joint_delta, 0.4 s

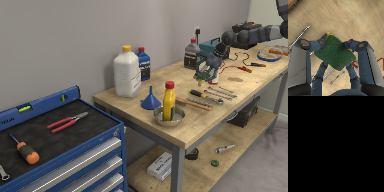R joints -27 -29 111 -2 -54 98, 207 114 109, 40 23 -89, 37 -93 -7, 63, tips 0 -40 146, 30 0 146, 0 39 146, -31 0 146. Torso joints 669. Base. Camera -768 972 609, 80 -40 -44, -46 -89 -1

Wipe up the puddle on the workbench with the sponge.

R515445528513521497485t500507498i493500498m500490498r506500498 B500500500
